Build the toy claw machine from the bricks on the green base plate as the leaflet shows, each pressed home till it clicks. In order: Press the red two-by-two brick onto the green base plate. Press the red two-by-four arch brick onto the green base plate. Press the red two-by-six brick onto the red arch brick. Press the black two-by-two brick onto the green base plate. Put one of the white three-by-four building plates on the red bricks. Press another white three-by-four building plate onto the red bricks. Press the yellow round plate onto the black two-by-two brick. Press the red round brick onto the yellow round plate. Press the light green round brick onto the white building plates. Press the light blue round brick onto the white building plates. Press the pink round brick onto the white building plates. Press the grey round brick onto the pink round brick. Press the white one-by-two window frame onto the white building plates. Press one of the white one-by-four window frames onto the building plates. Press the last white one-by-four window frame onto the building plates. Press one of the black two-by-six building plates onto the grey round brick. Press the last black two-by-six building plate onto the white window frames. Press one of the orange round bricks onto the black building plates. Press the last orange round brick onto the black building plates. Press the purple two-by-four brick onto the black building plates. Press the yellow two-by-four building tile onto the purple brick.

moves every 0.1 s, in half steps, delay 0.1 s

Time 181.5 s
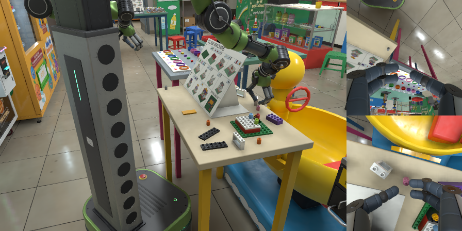C528 R593626518500600500557500418019t500482629i512518631m488518631e532527481 L448575585527591533428496570020t500519630i512482631m488482631e362515533

hold
hold
hold
R500516496
R500534496
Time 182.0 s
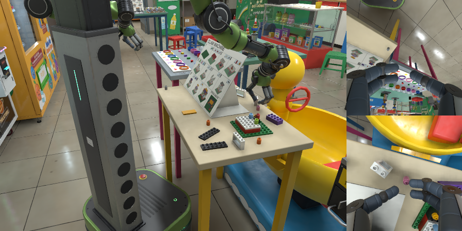C528 R593626517500600500557500418019t500482629i512518631m488518631e532527481 L448575585527591533428496570020t500519630i512482631m488482631e362515533

R500540496
R499536497
R499522497
hold
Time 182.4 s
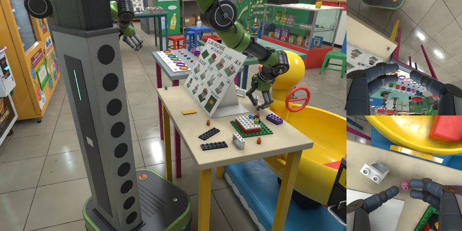C528 R593632517500600500557500418019t500482629i512518631m488518630e537525482 L448575585527591533428496570020t500519630i512482631m488482631e362515533

hold
Rt500504500i500495500m500496500
Rt500505500m500495500
Rt500505500i500494499m500495500
